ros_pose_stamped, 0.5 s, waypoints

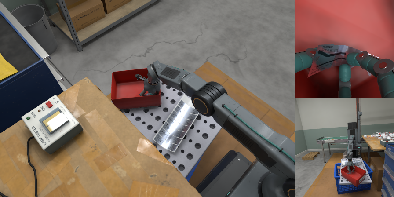R 791 -36 428, 19 0 -98, -14 -99 -3, 22, tips 0 -34 144, 10 6 147, -10 6 147. Camera 313 415 1470, 38 -34 -86, -68 -73 0
pose: {position: {x: 0.7908, y: -0.0363, z: 0.4277}, orientation: {x: -0.993, y: 0.072, z: -0.093, w: 0.009}}
gripper: {position: 0.0221}
thumb: {thumb_x: 0.0000, thumb_y: -0.0338, thumb_z: 0.1440}
index: {index_x: 0.0098, index_y: 0.0059, index_z: 0.1466}
middle: {middle_x: -0.0102, middle_y: 0.0060, middle_z: 0.1467}

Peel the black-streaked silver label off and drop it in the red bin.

pose: {position: {x: 0.7903, y: -0.0358, z: 0.4161}, orientation: {x: -0.993, y: 0.073, z: -0.090, w: 0.004}}
gripper: {position: 0.0204}
thumb: {thumb_x: 0.0000, thumb_y: -0.0302, thumb_z: 0.1419}
index: {index_x: 0.0102, index_y: 0.0054, index_z: 0.1468}
middle: {middle_x: -0.0102, middle_y: 0.0061, middle_z: 0.1463}
